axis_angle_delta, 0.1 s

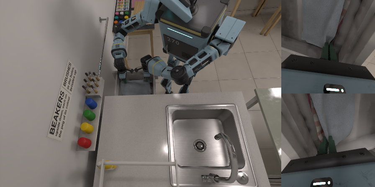R 428 -296 833, 16 15 -97, 79 58 22, 7. L 318 -148 836, 21 8 -97, -78 -58 -22, 3. Base. Camera 837 323 1975, -30 -34 -89, -59 80 -11

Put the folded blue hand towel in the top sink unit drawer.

right position: -0.2 -0.1 -0.3; rotation: -0.48 0.87 0.05 0.3; gripper: 0.6
left position: -0.1 -0.1 -0.2; rotation: -0.69 0.24 -0.68 0.8; gripper: 0.4
base: 0.0 0.0 0.0
